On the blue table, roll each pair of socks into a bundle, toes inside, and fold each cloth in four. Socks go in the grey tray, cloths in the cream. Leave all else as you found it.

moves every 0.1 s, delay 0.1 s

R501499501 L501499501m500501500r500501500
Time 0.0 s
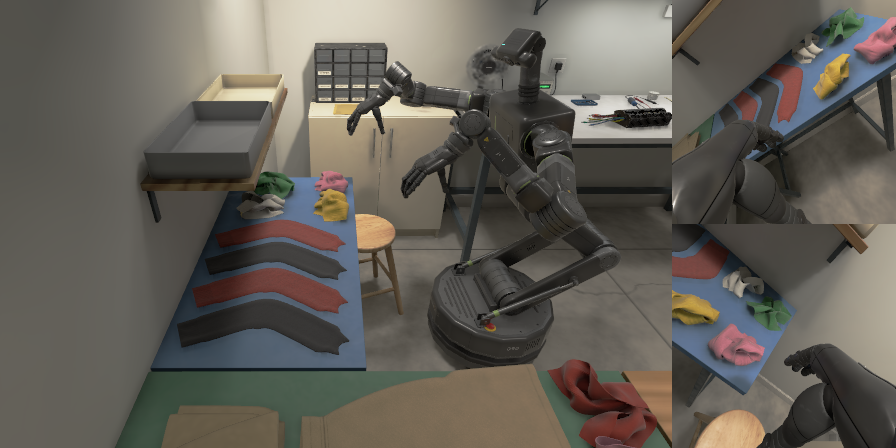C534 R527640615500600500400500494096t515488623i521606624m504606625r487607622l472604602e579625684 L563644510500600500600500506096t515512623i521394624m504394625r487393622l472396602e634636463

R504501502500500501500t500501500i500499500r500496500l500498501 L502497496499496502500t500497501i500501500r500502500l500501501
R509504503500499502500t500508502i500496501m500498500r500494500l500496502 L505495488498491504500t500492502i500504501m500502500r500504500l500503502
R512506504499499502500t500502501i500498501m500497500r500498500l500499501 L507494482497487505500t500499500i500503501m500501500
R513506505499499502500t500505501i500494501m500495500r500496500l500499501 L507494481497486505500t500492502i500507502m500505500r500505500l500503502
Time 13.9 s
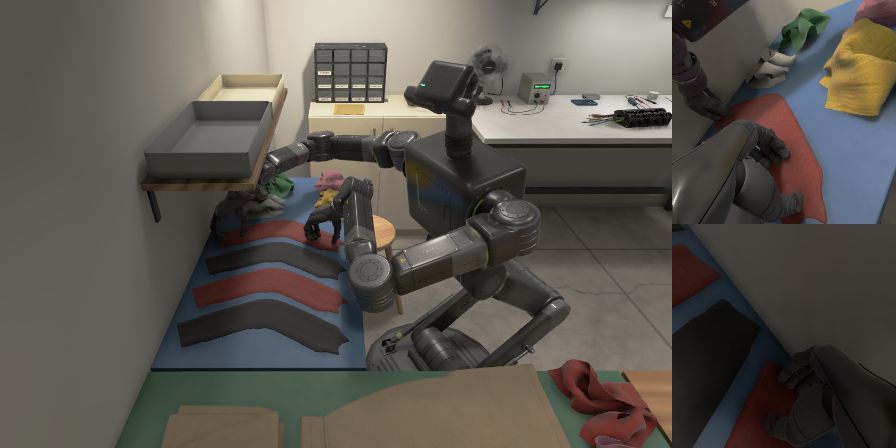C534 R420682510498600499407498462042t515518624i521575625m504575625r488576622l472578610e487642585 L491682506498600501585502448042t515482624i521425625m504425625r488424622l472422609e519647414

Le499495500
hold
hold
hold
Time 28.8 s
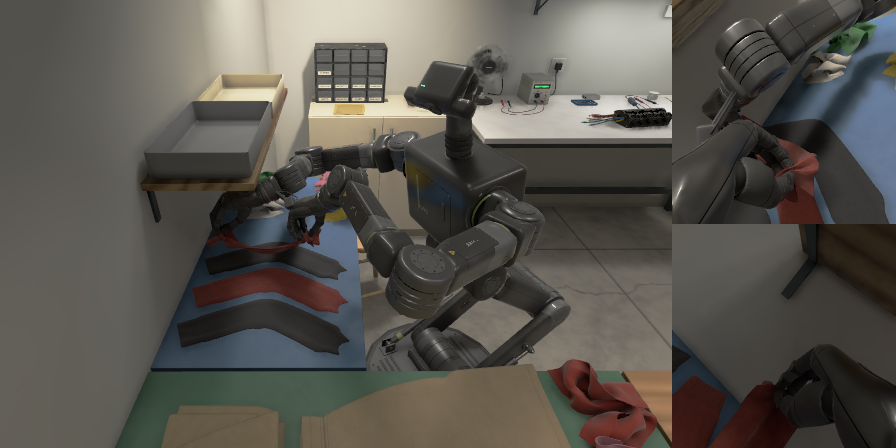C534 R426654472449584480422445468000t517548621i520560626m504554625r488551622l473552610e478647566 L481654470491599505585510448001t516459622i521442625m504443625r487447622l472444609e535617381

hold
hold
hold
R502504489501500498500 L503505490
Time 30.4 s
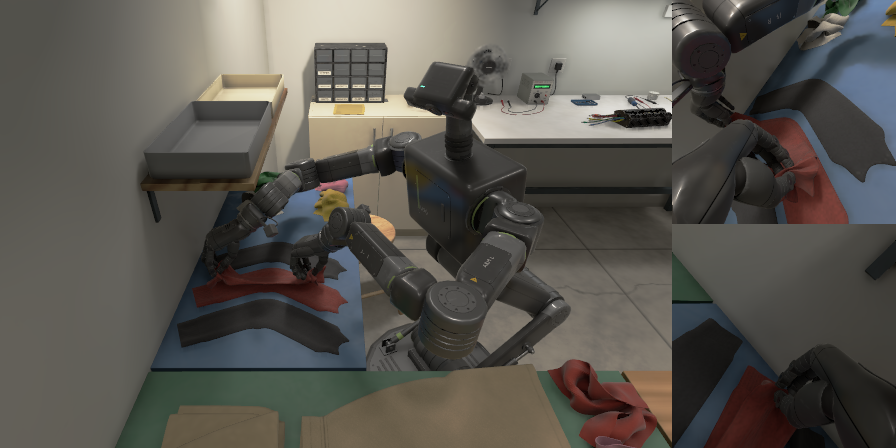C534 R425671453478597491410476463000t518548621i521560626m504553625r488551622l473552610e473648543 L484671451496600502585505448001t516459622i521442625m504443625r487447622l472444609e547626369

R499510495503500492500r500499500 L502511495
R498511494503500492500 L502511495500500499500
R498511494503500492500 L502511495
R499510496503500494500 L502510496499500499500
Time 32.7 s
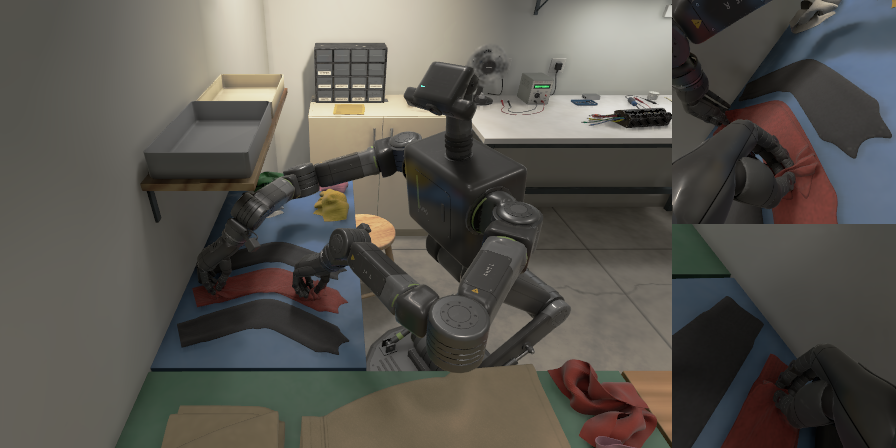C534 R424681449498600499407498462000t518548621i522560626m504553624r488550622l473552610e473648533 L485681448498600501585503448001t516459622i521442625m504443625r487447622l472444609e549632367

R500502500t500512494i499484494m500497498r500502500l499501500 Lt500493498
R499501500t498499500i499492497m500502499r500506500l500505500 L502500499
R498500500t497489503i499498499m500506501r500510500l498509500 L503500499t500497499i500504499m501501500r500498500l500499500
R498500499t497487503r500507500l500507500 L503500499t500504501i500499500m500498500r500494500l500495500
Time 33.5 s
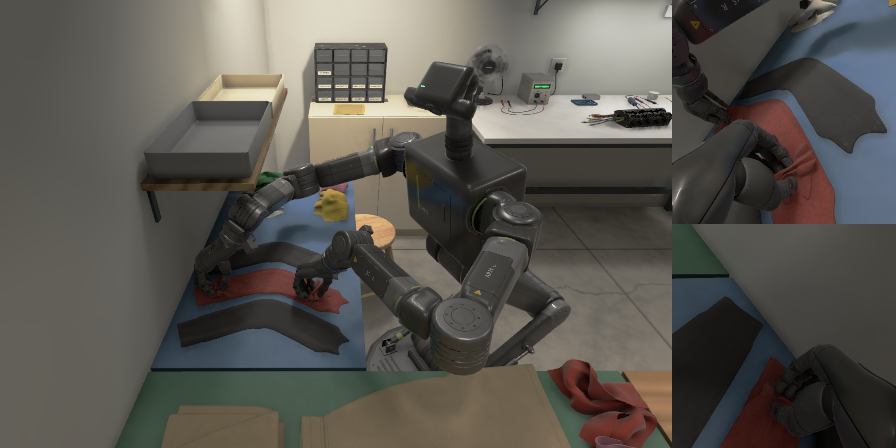C534 R423682449498600499407498462013t515533624i521560625m504561625r488561622l472562610e473648532 L487682447498600501585503448011t515465624i521439625m504439625r487439622l472437609e551633367

R499501500t499488500i500506500m500504500r500504500l500505500 L503500499t500512500i500491500m500491500r500493500l500494500
R499501500i500502500m500503500l500503500 L503500499t500508500i500494500m500495500r500498500l500498500
R499500499t500491500i500503500m500504500r500504500l500504500 L503500499t500513500i500490500m500490500r500493500l500493500
R499500499t501492500i500503500m500504500r500504500l500504500 L503500499t500509500r500497500l500496500
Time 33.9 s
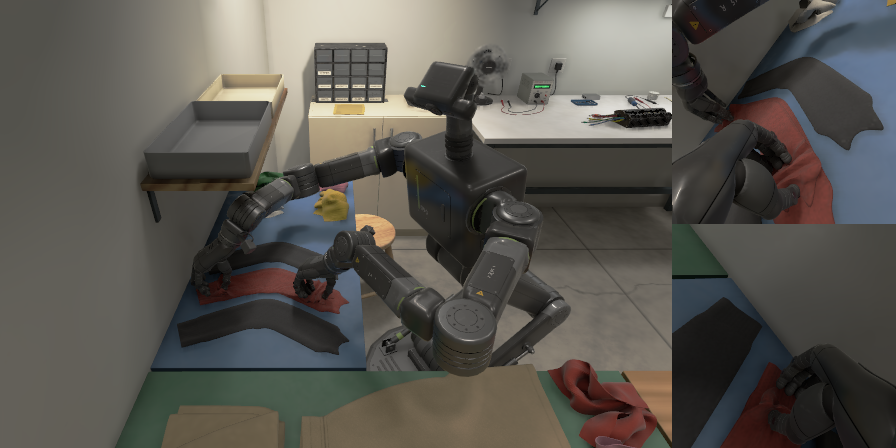C534 R422682448498600499407498462027t514523624i521565625m504565625r488565622l473568610e473648532 L488682446498600501585503448029t515475624i521432625m504432625r487433622l472432609e552633366

R499500500t501493500i500504500m500504500r500504500l500504500 L503499499t501511500i500490500m501490500r500494500l500493500
R499500500t502493500i500505500m500505500r500505500l500505500 L503499499t501510500i500492500m501492500r500495500l500494500
R499500500 L503499499t501510500i500492500m501492500r500494500l500494500
R499500500t501494500i500504500m500505500r500505500l500505500 L503500499t500509500i500492500m500493500r500493500l501494500
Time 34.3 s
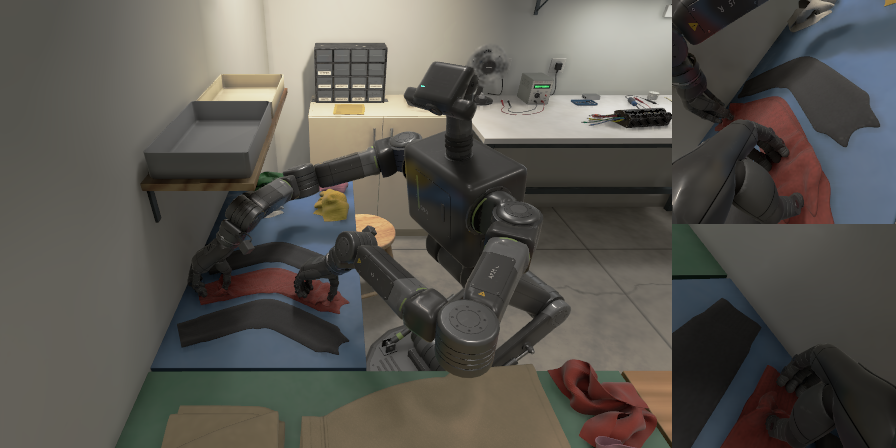C534 R421682448498600499407498462038t515517624i521570625m504570625r488571622l473573610e473647531 L489682446498600501585503448050t515486624i521421625m505421625r487426622l472424609e552633365

R499500499t501496500 L503500499i500498500
R499500499t501495500i500504500m500504500r500504500l500504500 L503499499t500507499i500499500m499494500r500494500l500495500
R499500499 L503499499i500501500
R499500499t501498501 L503500499t500495500i500501500m500499500r500502500l500501500
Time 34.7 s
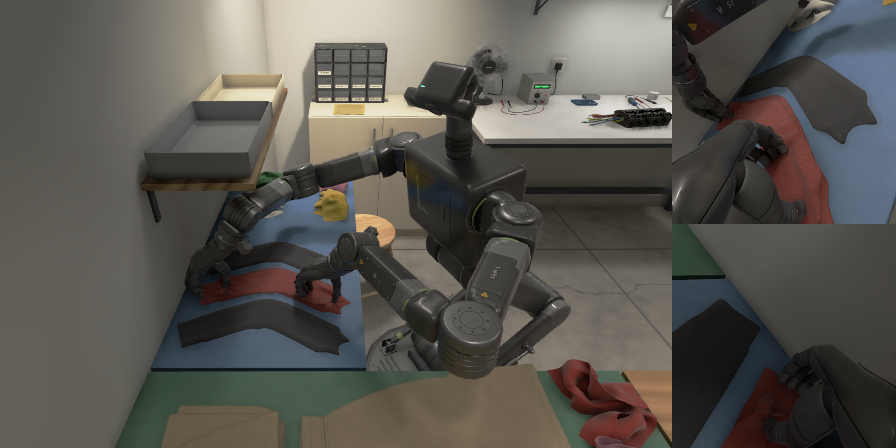C534 R420682448498600499407498462046t515514624i521575625m504575625r488575622l472578610e473647530 L490682445498600501585503448062t515493623i521417625m504415625r487419622l472418609e554633365

Lt500486500i500504500m500504500
Rt501501501 Lt500480500i500507500m500506500
Rt501502500 Lt501484499i500507500
Rt501503500 Li500505500m500504500r500502500l500503500
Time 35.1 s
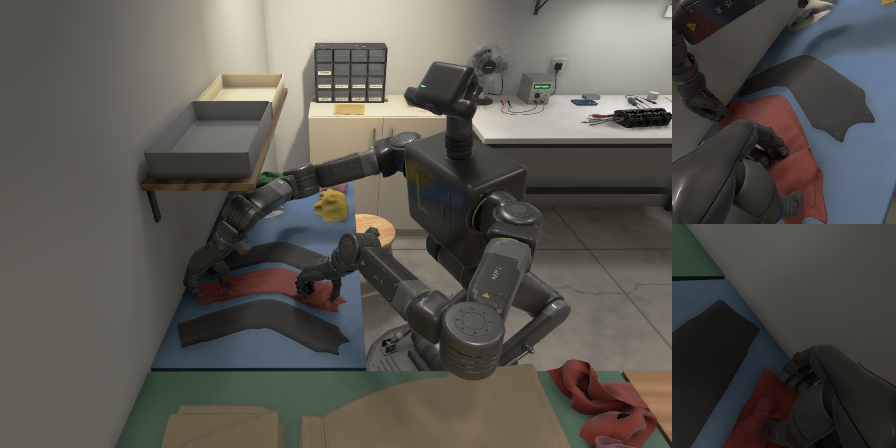C534 R419682448498600499407498462048t515513624i521576625m504576625r488576622l473578610e473647530 L490682445498600501585503448045t515479623i521422625m504418625r487422622l473419609e554633364

Rt501504500 Lt500497500i500504500m500504500r500504500l500505500
Rt501504500 Lt499501501m500504500r500505500l500506500
Rt501505500 Lt499503501r500505500
Rt501503500i500501500m500501500r500501500l500501499 L501499501i500501500m500502501l500503500
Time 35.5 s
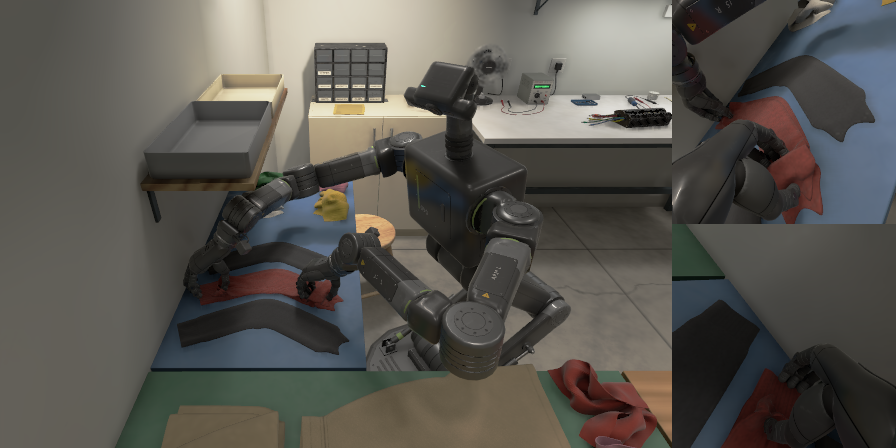C534 R419682448498600499407498462046t515515624i521576625m504576625r488576622l473578610e473647530 L490682445498600501585503448036t515475623i521426625m504422625r487426622l473425609e554633364

R501495502t501503500 L501492503t500504500i500499500r501500500l499500500e497492502
R502488505i500502500m500502500r500502500l500502500 L501484505t500505500r500498500l500498500
R503482507 L500480506t500509501i500494500m500497500r500492500l500492500
R504482507t499499500 L500480506t500508501r500492500l501492500
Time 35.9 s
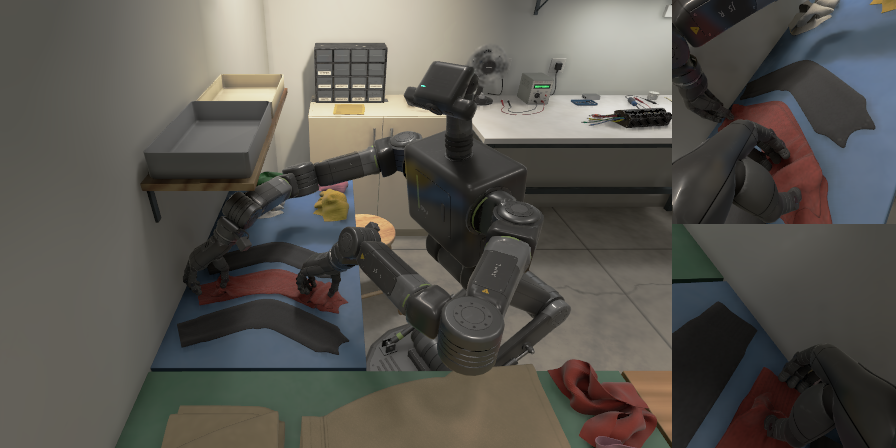C534 R420679449498600499407498462045t516518624i521577625m504577625r488578622l472580609e473646531 L490678446498600501585503448040t515479624i521425625m504423626r488427622l472425609e553630365

R503487504 L500485505l500494500
R501494501t499498500 Lt500503500
R501498500
hold
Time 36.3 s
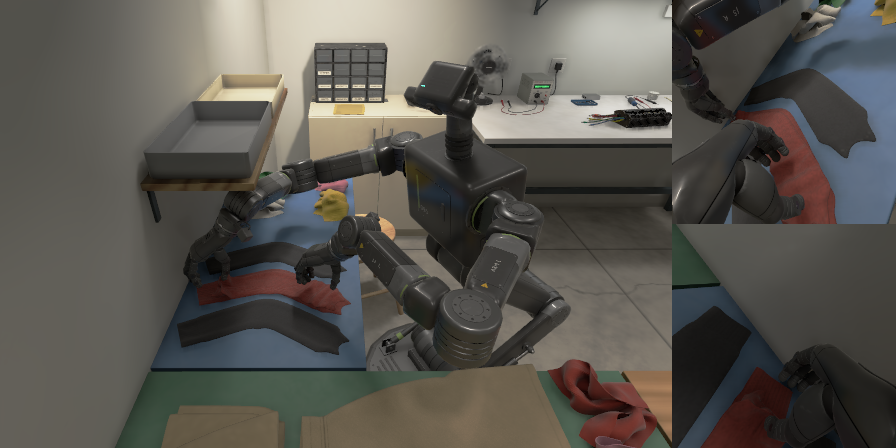C534 R420675450498600499407498462046t515516624i521578625m504578625r488578622l472581610e472644532 L490673447498600501585503448051t515486625i521420625m504420625r488420622l472417610e552627366

hold
hold
R508501501t500501500r500499500l500498500
R515504500t500506499i500498500m500498499r500497500l500497500
R518505500501500499500t500502500m500498500l500499500
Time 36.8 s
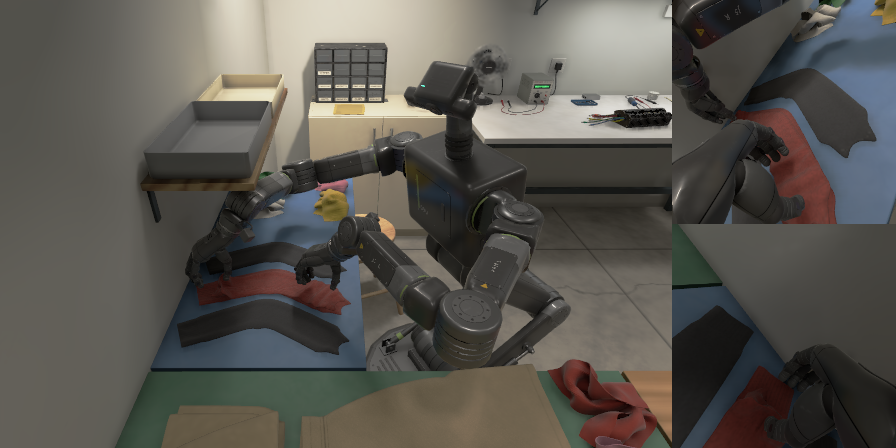C534 R423676450498600499407498462046t515516624i521578625m504578625r488578622l472580609e472644533 L490674447498600501585503448052t515487624i521420625m504420625r488419622l472417610e552627366

R517505500t500503500m500499500l500499500
R511506500t500507499i500496500m500498500 L501499500
R504507500t500501500i500500501m501500500
R501506500t500498500i500500501m500499500
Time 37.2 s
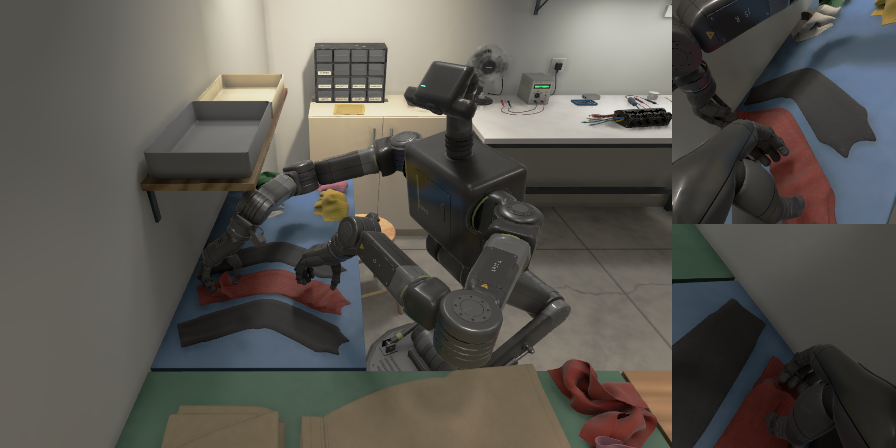C534 R428678450499600500407499462038t515522624i521574625m504576625r488576622l472578609e473646534 L490674447498600501585503448052t515487624i521420625m504420625r488419622l472417610e552627366

R501506501i500501500
R501506501
R501506501e502507499
hold
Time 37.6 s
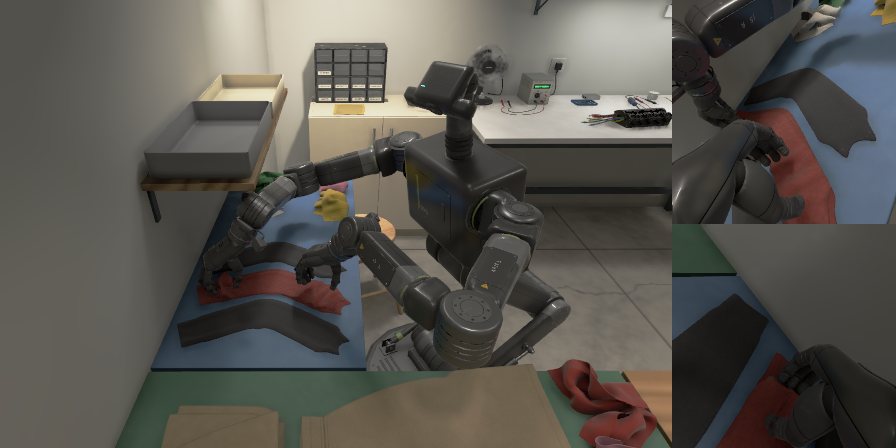C534 R428681450499600500407499462041t515519624i521575625m504575625r488576622l472578609e473647535 L490674447498600501585503448052t515487624i521420625m504420625r488419622l472417610e552627366

hold
R500500500
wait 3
R500500500t500496501i500503500m500502500r500503500l500502500
R499500499500499500500t500495501i500504500m500503500l500503500
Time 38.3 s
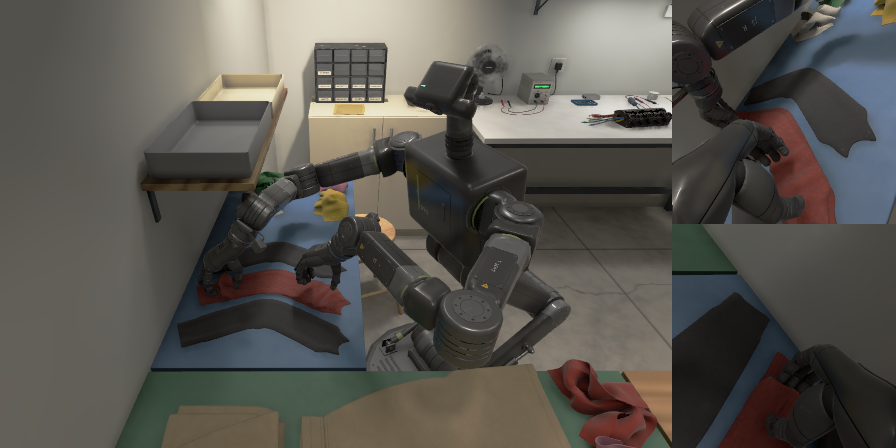C534 R428682450499600500407499462041t515519624i521575625m504575625r488576622l472578609e474649534 L490674447498600501585503448052t515487624i521420625m504420625r488419622l472417610e552627366

R498500499500498500500t500493500i501507500m500505500r500505500l500505500
R498500499500498500500t500495500m500502500r500502500l500502500
R499500499500498500500t500491500i501508500m500505500r500505500l500504500
R499500499500498500500t500493500m500502500r500502500l500502500
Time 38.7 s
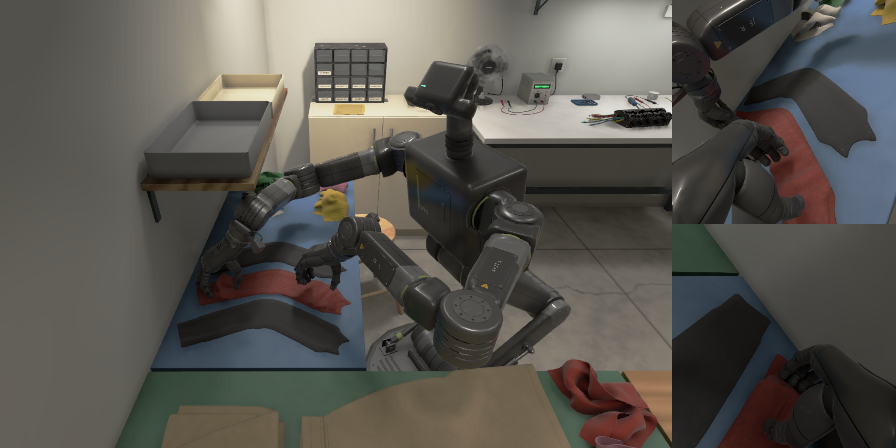C534 R427682449499600500408499460051t515514624i522581625m504579625r488580622l472582610e474648534 L490674447498600501585503448052t515487624i521420625m504420625r488419622l472417610e552627366

R498500499500498500500t501490500i500509500m500506500r500506500l501503500
R498500499499498500500i499506500m500503500r500503500l500503500
R499499498499498500500t500490499i499508500m500506500r500506500l500505499
R499500499500498501500i499506500l500505499
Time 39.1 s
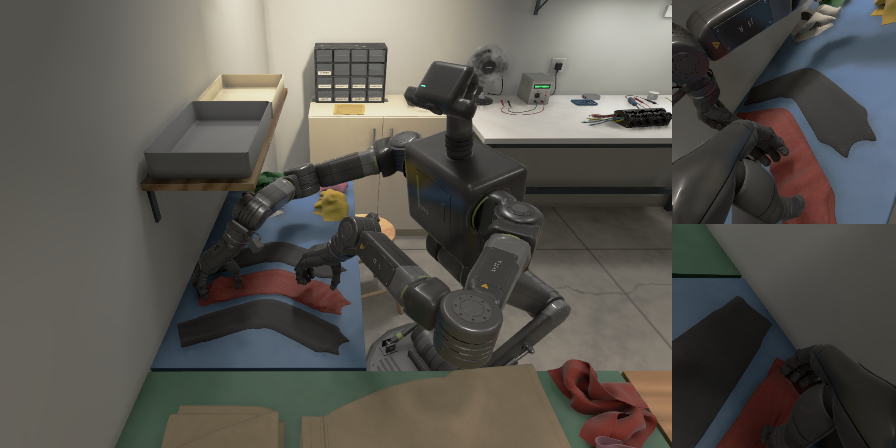C534 R426682448500600499409499457066t515506625i521589625m504585625r488585622l472587610e473648533 L490674447498600501585503448052t515487624i521420625m504420625r488419622l472417610e552627366

R499499499500498501500t500491499i500507500m500506500r500506500l500505499
R498499499500498500500t500493499i500506499m500505500r500505500l500505499
R498499498500498500500t500493500i500504500m500505501r500505500l500504499
R499499498500498500500t500496500i500499500m500503500
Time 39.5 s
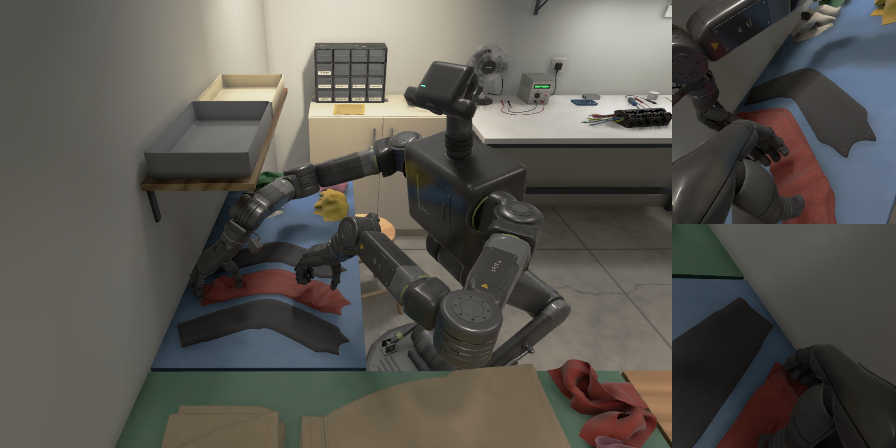C534 R425682448499600500411499455082t515497623i521597625m504591625r487592622l472593608e473648533 L490674447498600501585503448052t515487624i521420625m504420625r488419622l472417610e552627366

Rt500499500i500496500
R500498501t500503501m501500500r500499500l500499500
R501492504500501501500t500505501i500498501m501499500r500496500l500498501
R502485508499502501500t500512502i500496501m500496500r500494500l500497501
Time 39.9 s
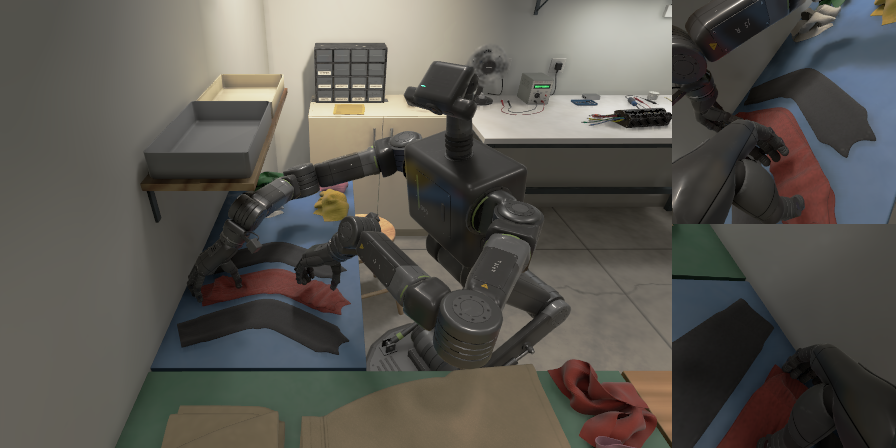C534 R424682447499600500411499454083t515495624i521594625m504593625r487593622l473592608e473648532 L490674447498600501585503448052t515487624i521420625m504420625r488419622l472417610e552627366

R502481510499503501500t500516501i500493501m500495500
R502482509500503500500t500515501i500493501
R501489505500502500500t500496499i500501500m500501500r500503500l500503499
R501496502t500493499i500503499
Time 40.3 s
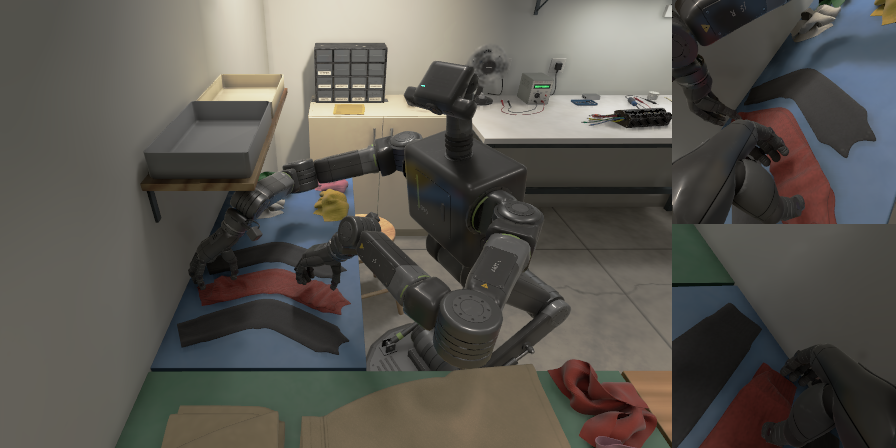C534 R425675451498600499410498457061t515511626i521587626m504588625r487588622l473590609e473645535 L490674447498600501585503448052t515487624i521420625m504420625r488419622l472417610e552627366

hold
hold
R500500489500501500500t500501500i500498500m500499500r500498500l500498501 L501500489
R498501478t500504500r500496500l500496501 L501502478
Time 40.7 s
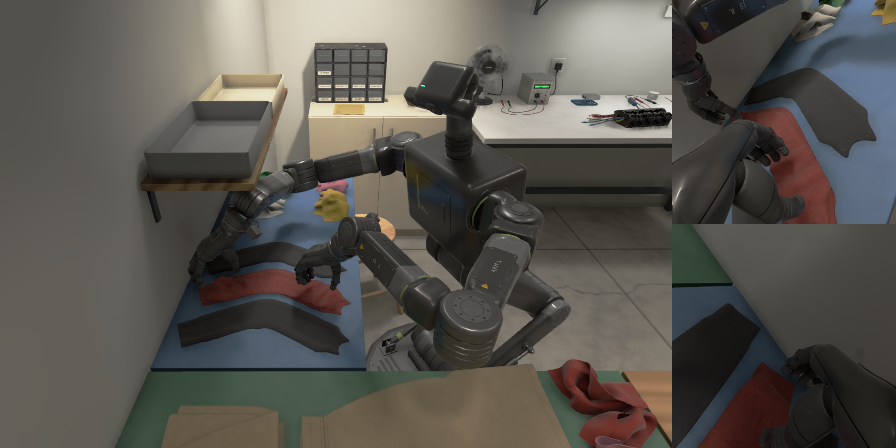C534 R425675451498600499409498458072t515503625i521590625m504590625r487591622l472593608e473645535 L490674447498600501585503448052t515487624i521420625m504420625r488419622l472417610e552627366

R498501472500501501500t500502500i500497500m500498500r500499500l500499501 L501503472
R498501472m500499500r500496500l500496501 L501503472
R498501473500501500500t500506500i500496500m500497500l500497500 L501502473
R498501474500502500500t500504500i500495500m500495500r500496500l500496500 L500502474
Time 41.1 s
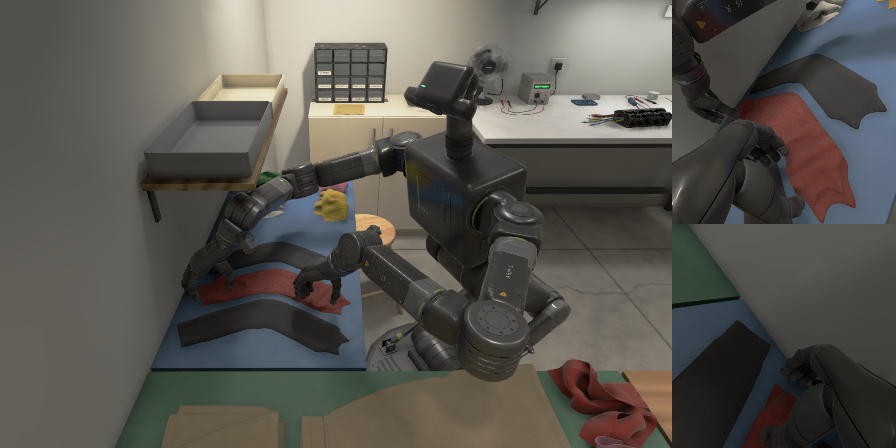C534 R424676440498600499409498459067t515506625i521588625m504589625r487588622l472590609e473643524 L490675436498600501585503448052t515487624i521420625m504420625r488419622l472417610e560628361

R498500474t500504500m500495500r500496500l499501499 L500502474
R498501474i500498500m500499500r500495500l499499498 L501502474e517498494
R498501474500501500500t500507500i500496500m500499500l499500498 L501502473
R498501475499502501500t500503500i500497500m500496500l500503498 L500503475
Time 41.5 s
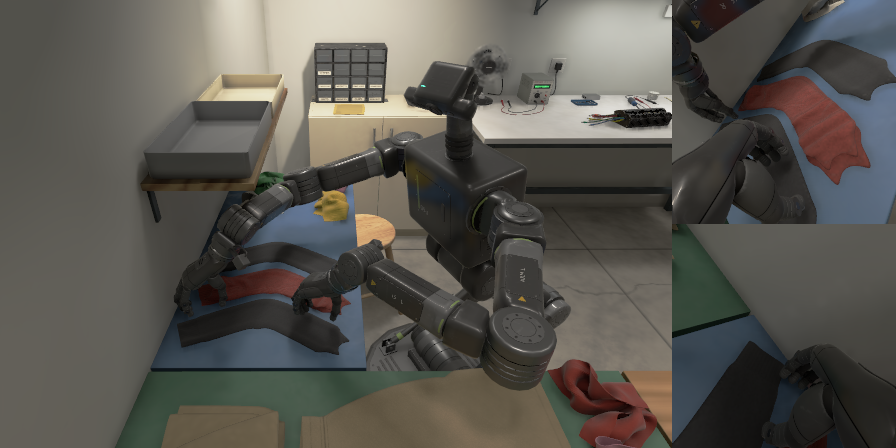C534 R422677427499600500408499461058t515510625i521583625m504584625r488582622l473582611e476640511 L490677423498600501585503448052t515487624i521420625m504420625r488419622l472417610e569629357

R499503481t500503500m500498500l500501499e509491476 L501505482
R500507490t500499500m500498500 L501507489
R500507494500500500500m500499500 L501507493
R502508494 L501507494
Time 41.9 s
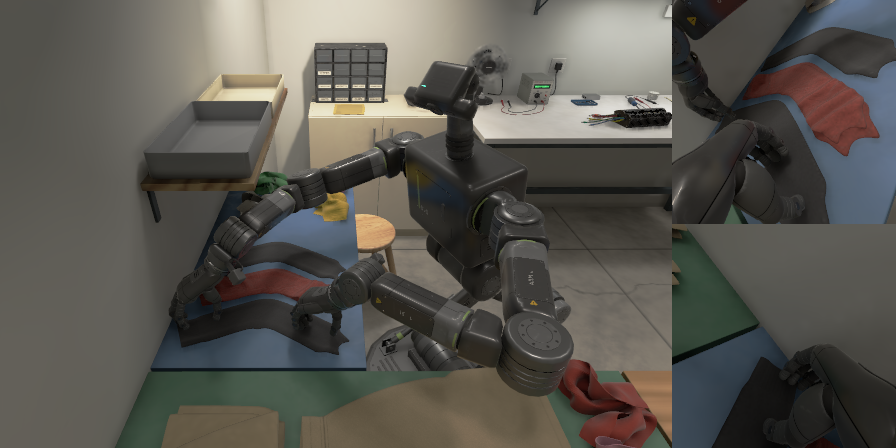C534 R422679419498600499407498462052t515514625i521580625m504582625r488581622l473583609e480637501 L490679416498600502585503448052t515487624i521420625m504420625r488419622l472417610e575630356

R502505496e503498493 L500506496
R501504500e501497498 L500504499
R499502502e500497499 L500503502
R500502502e501498499 L501503502
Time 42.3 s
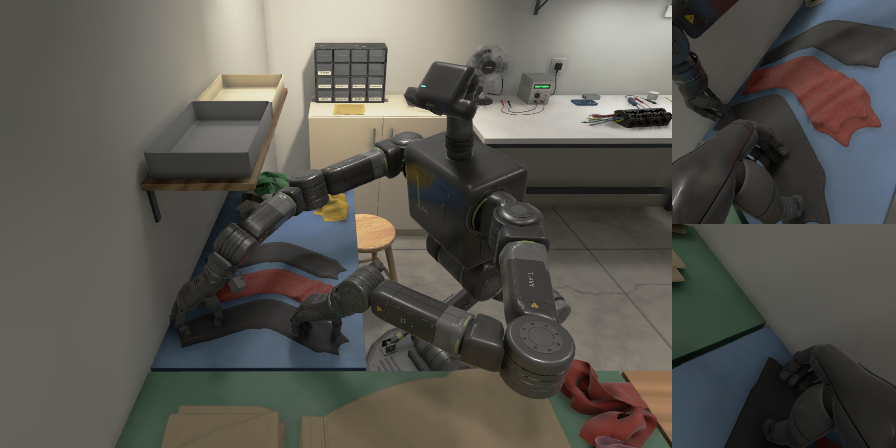C534 R422682417498600500407498462053t515513625i521580625m504581625r488581622l473583609e481637498 L490682413498600501585503448052t515487624i521420625m504420625r488419622l472417610e576631356

R501502502t500501500
hold
hold
R501502502t500503500i500498500m500497500r500497500l500498500 L500502502t501498500i500502500m500502500r500502500l500501500
R502502502t500505500m500499500r500494500l500494500 L499502502t501494500r500506500l500506500
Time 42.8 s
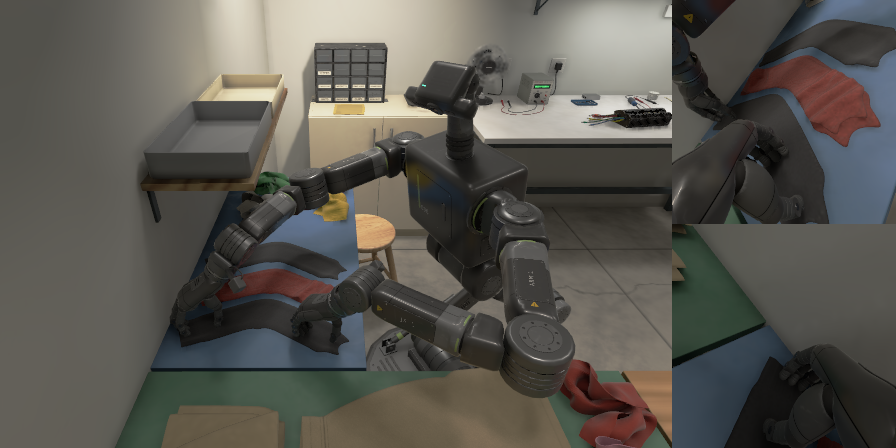C534 R422682417498600499407498462052t515513625i521580625m504581625r488581622l473583609e481636498 L490682414498600501585503448052t514487624i521420625m504420625r488419622l472417610e576631356

R503502502t500511499i500495500m500497500e498497503 L498502502t501488499i500505500m500503499
R503502503t501515498i500492499m500496499r500496500l500495500e497496504 Lt502483498i500507499m500504499
R502502503t501514498i500492499m500495499r500497500l500497500e498498504 L498502503500500500500t501485498i500507499m500504499r500503500l500503500
R502501502t501511498i500493499m500494499r500495500l500496500 Lt501489498i500507499m500505500r500504500l500504500
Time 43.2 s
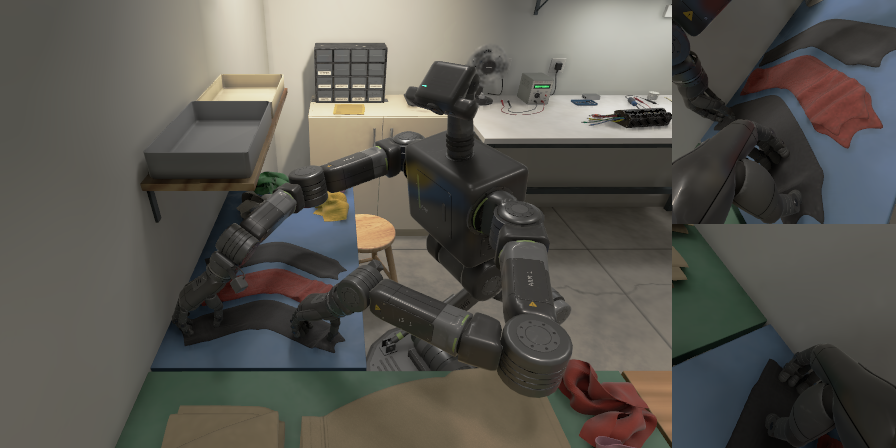C534 R423683418498600500407498462040t515522624i521575625m504578625r488575622l473577609e480635499 L490683414498600501585502448039t515478624i521424625m504423625r488425622l472423610e575631356

R503501502t500508499i500494500m500495500r500495500l500495500 L499501503t501493499i500506500m500505500r500505500l500505500
R504500502t500506499i500495500m500495500r500495500l500495500 L499500502t500495499i500506500m500504500r500505500l500505500
R504500503t500506499i500495500m500496500r500496500l500495500 L499500502t500496500i500506500m500504500r500505500l500504500
Rt500506499i500495499m500495500r500495500l500496500 Lt500496499i500505499m500504500r500504500l500504500
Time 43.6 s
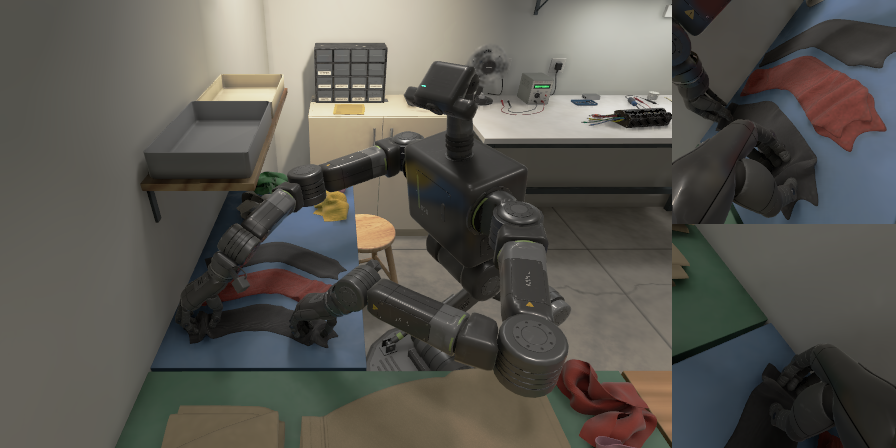C534 R424683418498600499407498462022t516533622i520567624m504571624r488570622l473571609e480635501 L489683415498600501585503448022t516467622i521431625m504429624r488430622l472428610e574631356

R503500503i500496499m500496500l500496500 L499500502t500496499i500505499m500504500r500504500l500504500
R504500502t500504499i500496499m500496500r500496500l500496500 L499500502t500496499i500505499m500504500r500503500l500504500
R504500502t500504499i500497500m500497500r500497500 L499500502r500503500
R503500502i500497500r500497500l500497500 L499500502t500497500i500503500m500502500l500503500
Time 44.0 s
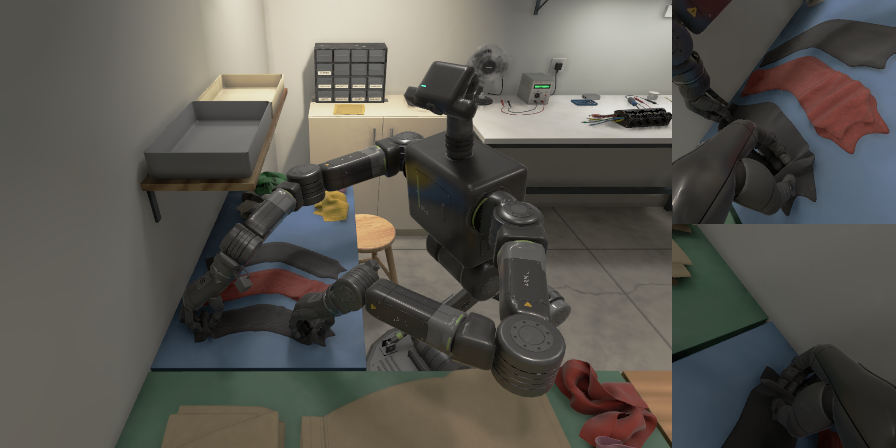C534 R425683418498600500407498462012t516538621i520563624m504566624r488565622l472567609e479635502 L488683415498600501585503448013t516463621i521436624m504434624r488435622l472432610e573631356

R503500502m500498500 L499500503i500503500m500502500r500502500
R503500503t500503500i500497500m500498500r500497500l500497500 L499500503t500497500i500503500r500502500l501502500
R503500503m500498500 L499500502t500497500i500503500m500502501r500503500l501502500
R503500503i500497500m500498500 L498500502t500497499m500502500l500502500
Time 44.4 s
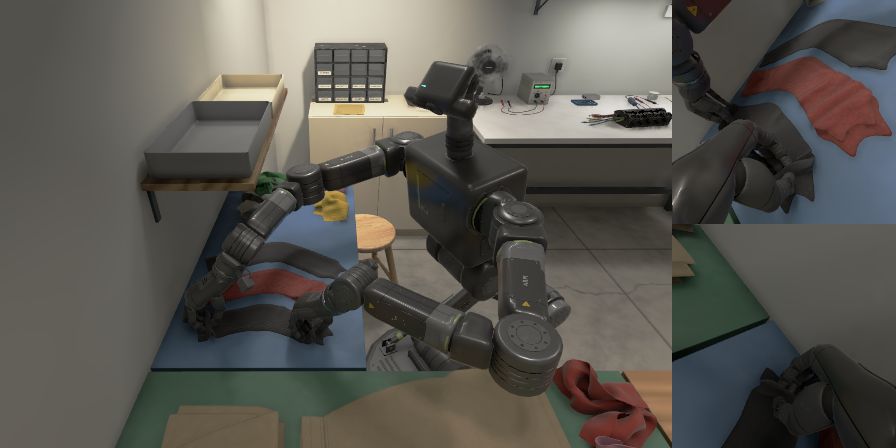C534 R426683419498600500407498462006t516541621i520560624m504563624r488561622l472563609e479635503 L487683416498600501585503448006t516460621i521440624m504437624r488438622l472436610e572631357

R503500502t500503499i500496499m500498500r500498500l500498500 L498500503t500496499i500503500m500502500r500503500l500503500
R503500502t500504499m500498500r500498500l500498500 Lm500502500
Rm500498500r500498500l500498500 Lr500502500l500502500
Ri500496499 L500500501t501495499i500503499r500502500l500502500
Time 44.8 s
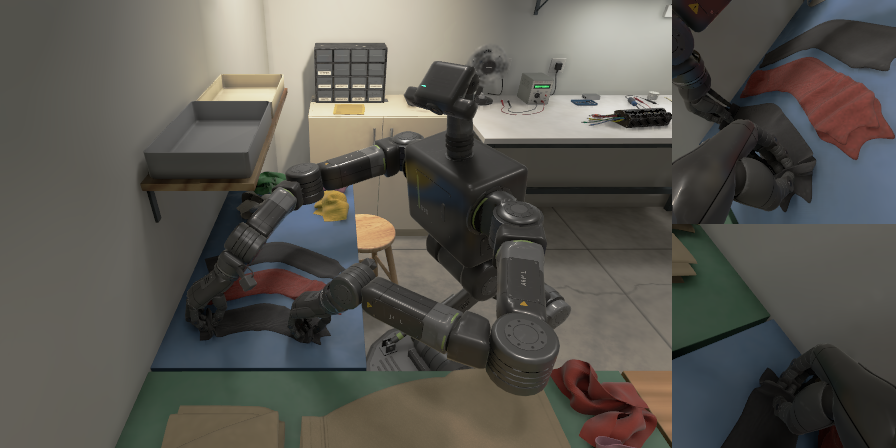C534 R427683419498600499407498462003t516541621i521558624m504561624r488559622l472561609e478635504 L486683416498600501585503448003t516459621i521442624m504440624r488441622l472439610e571632357

Rt500504499m500498500r500499500l500499500 Lm500501500
Rr500499500l500499500 Lm500502500r500502500l500502500
Rt500505499i500495499m500498500r500498500 Lt501495498
Rl500499500 Li500504499
Rl500499500 Lt501494498
Rt501506498i500494499m500497500r500499500l500498500
Rm500497499r500499500
Lm500501500r500501500l500501500
R501500501t500508497i499493498m500497499r500498500l500498500 L500499502
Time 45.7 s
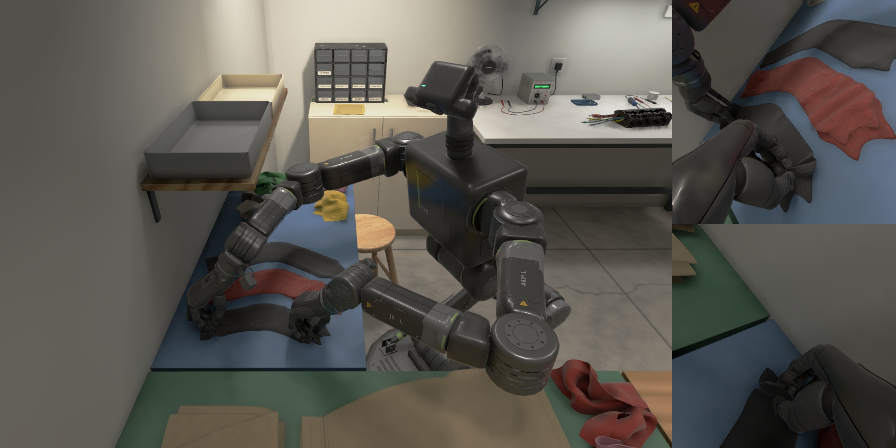C534 R427683419498600499407498462001t516541622i521558625m504558625r488555622l472557609e478635504 L486683416498600501585503448001t516458622i521442624m504442624r488444622l472442610e571632357

R503494503499500503500 L499494503
R504488505497500506500 L498488505501500501500i500505499
R504483507497500508500 L497483506m500502500
R505482507497500508500 L498482506
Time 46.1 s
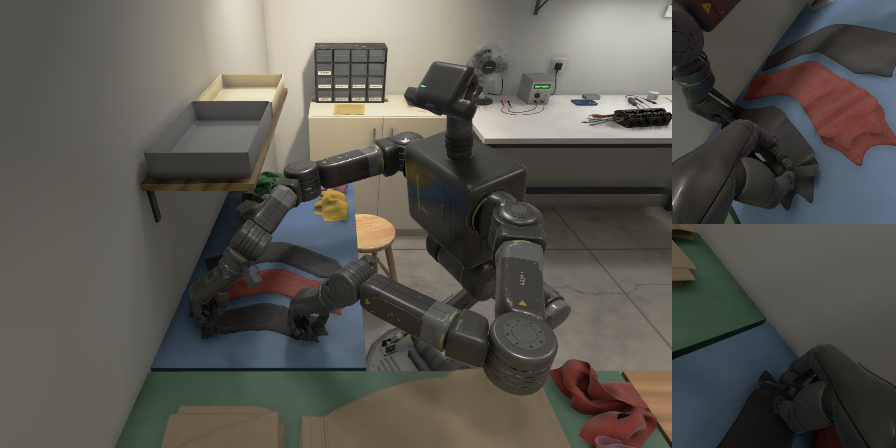C534 R427681420494600498408493462001t516541622i520557625m504558625r488553622l472555609e477635508 L486681417497600502585503448001t516458622i521442624m504442624r488445622l472443610e570631357

R505483506497500507500 L498483506500500501500t500493498r500501500l500501500
R504484507497500507500m500497499 L497483506501500502500i499505498m500502499
R503482509496500508500 L498482508i499506498e496491501
R503480511496500509500 L500480510501500501500r500501500
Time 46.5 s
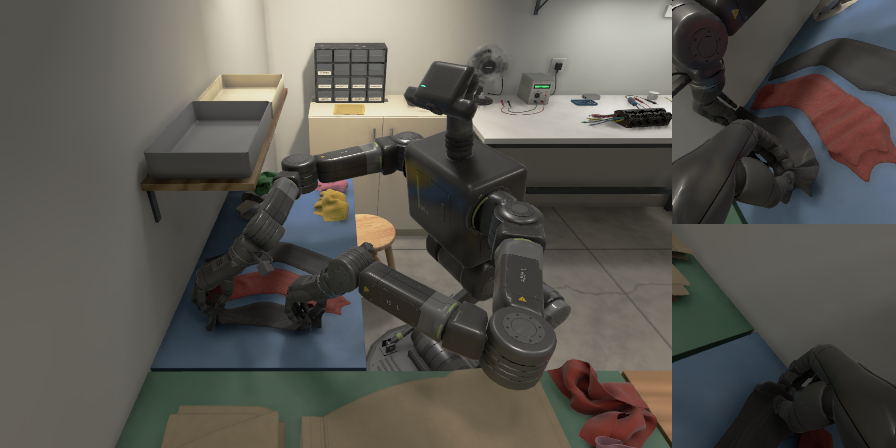C534 R429673423481598493409479463001t516541622i520557625m504557625r488553622l472555609e474632514 L484673419495600503585506448000t516458622i521442625m504443624r488445622l472444610e569629358

R503479513496500510500 L500479512
R503479513496500510500 L500479512500500502500l500501500
R502480513496500510500 L500479512501500502500
R502480512496500509500 L500479512m500502499
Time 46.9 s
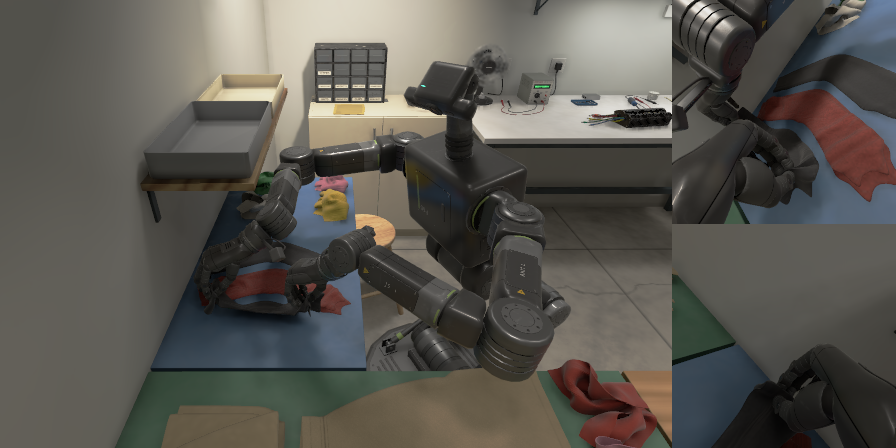C534 R429664428467593487414464465001t516542622i520558625m504557625r488553622l472555609e472630522 L484664424493600504585508448000t516458622i520442625m504443624r488446622l472444610e567625358

R502480512496500509500 L500479512501500501500
R502481515496500509500 L500480514
R502487523498500506500 L501487523500500501500
R501494532e498503530 L501495532500500501500
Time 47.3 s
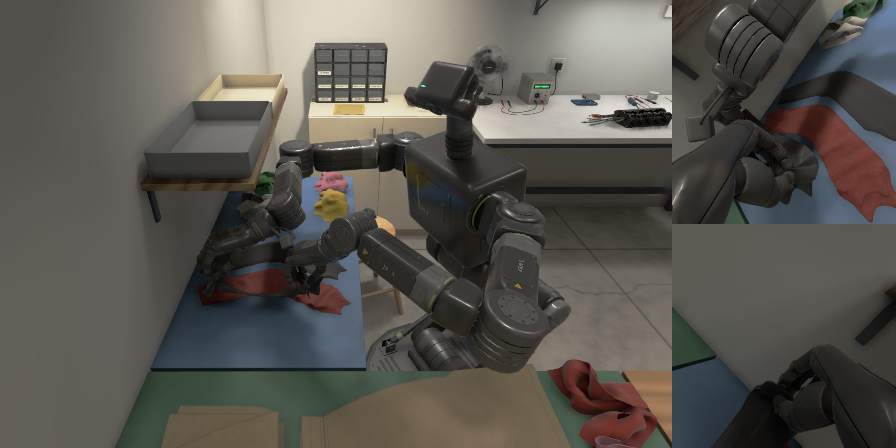C534 R430657432455588482419452467001t516542622i520558625m504557625r488553622l472555609e471628529 L483657428492600505585510448000t515458622i520442625m504443624r488446622l472445610e564621360

R500499537 L501498537e477493512
R500500538 L500498538e475493514
R500498537 L501498538e474492517
R501499536 L501499536
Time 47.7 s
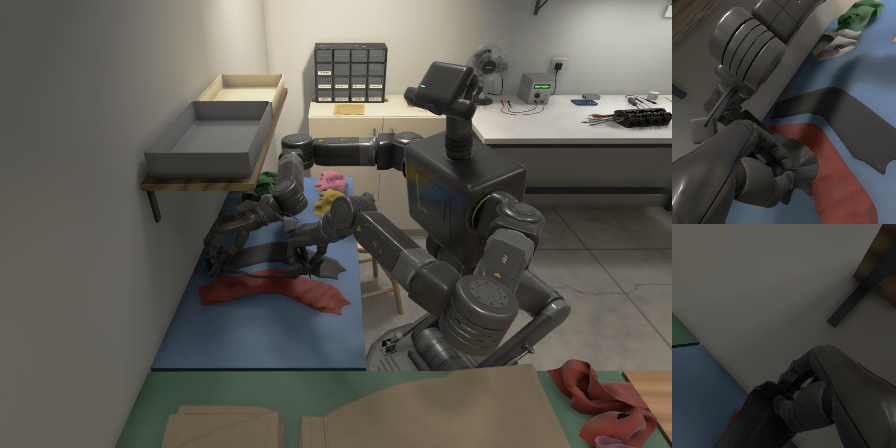C534 R429655449454587481420450467001t516542622i520558625m504557625r488553622l472555609e471629544 L483655445491599505585510448000t515458622i520442625m504443624r488446622l472445610e554619364

R501499537 L501499536
R501499537 L502499536
R500498536 L501498537
R500499536 L501498537
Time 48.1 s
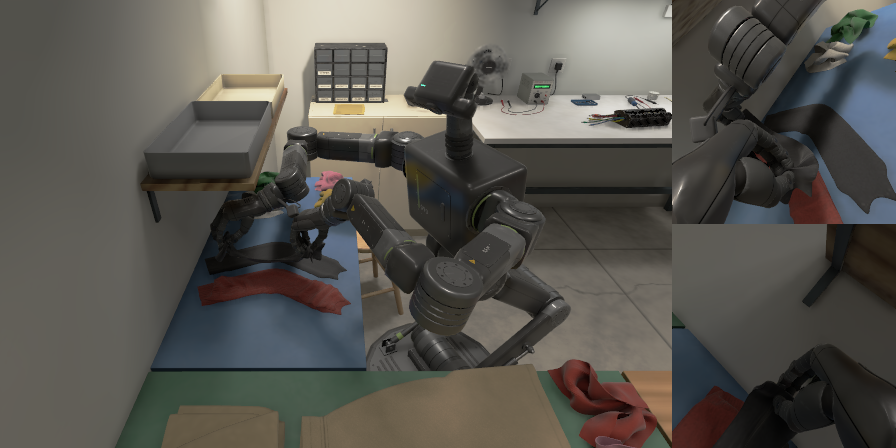C534 R429655464454587481420450467001t516542622i520558625m504557625r488553622l472555609e473629559 L484655461491599505585510448000t515458622i520442625m504443624r488446622l472445610e543616373

R501499536 L501499536
R501498536 L501499535e478494526
R501498536 L502499536e479493527
R501499533 L502499534
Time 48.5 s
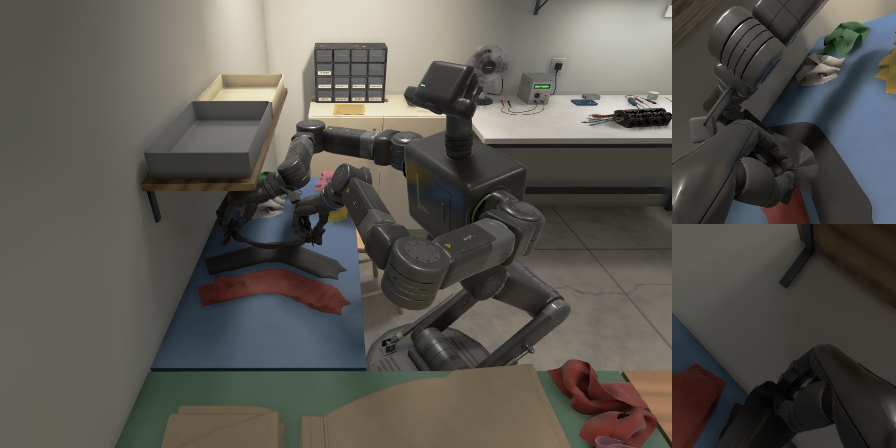C534 R429655480454587482420450467001t516542622i520558625m504557625r488553622l472555609e479629575 L484655477491600505585510448000t515458622i520442625m504443624r488446622l472445610e533614384

R499505525501500497500 L501504525
R498512515503500494500 L501510515500500500500
R497516510503500492500 L500514510500500499500
R497515507503500492500 L500513508500500499500
